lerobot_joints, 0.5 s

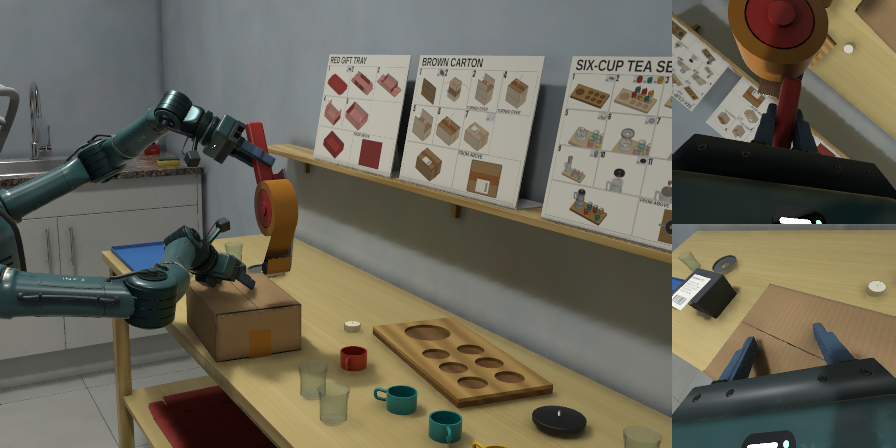R joints 82 10 -83 83 -134 50 45, 593 127 119, 63 52 -58, 64 -77 0, 78. L joints 113 10 -75 72 -119 75 -96, 626 -22 403, 84 -20 -51, -8 88 -48, 22. Torso joints 264. Base. Camera 192 -1518 616, 36 91 -21, 93 -36 1
{"right_j1.pos": 82.1, "right_j2.pos": 9.6, "right_j3.pos": -83.4, "right_j4.pos": 83.3, "right_j5.pos": -134.0, "right_j6.pos": 50.4, "right_j7.pos": 45.3, "right_grip.pos": 71, "left_j1.pos": 112.5, "left_j2.pos": 10.3, "left_j3.pos": -75.3, "left_j4.pos": 71.7, "left_j5.pos": -119.4, "left_j6.pos": 75.2, "left_j7.pos": -96.2, "left_grip.pos": 20, "t1.pos": 263.9, "forward.pos": 0.0, "left.pos": 0.0, "turn_left.pos": 0.0}

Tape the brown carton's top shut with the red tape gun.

{"right_j1.pos": 81.8, "right_j2.pos": 9.3, "right_j3.pos": -83.9, "right_j4.pos": 82.6, "right_j5.pos": -133.2, "right_j6.pos": 50.6, "right_j7.pos": 44.7, "right_grip.pos": 71, "left_j1.pos": 112.1, "left_j2.pos": -11.8, "left_j3.pos": -87.1, "left_j4.pos": 52.6, "left_j5.pos": -122.3, "left_j6.pos": 79.2, "left_j7.pos": -106.1, "left_grip.pos": 0, "t1.pos": 263.5, "forward.pos": 0.2, "left.pos": 0.0, "turn_left.pos": 0.0}
